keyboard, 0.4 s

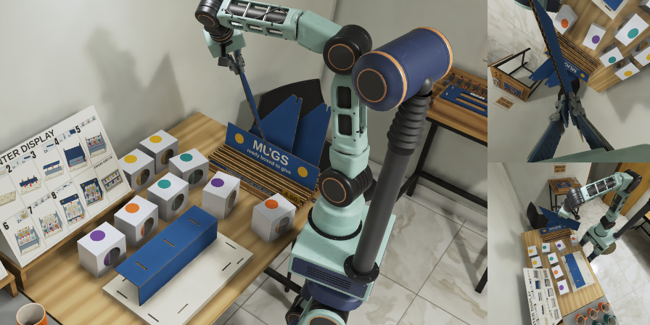R 59 883 1477, 29 84 46, -91 40 -15, 3. Base. Camera 1388, 6 64 77, 100 -9 0

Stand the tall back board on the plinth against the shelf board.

> a70 f45 s81 i2 e13 j10 x3
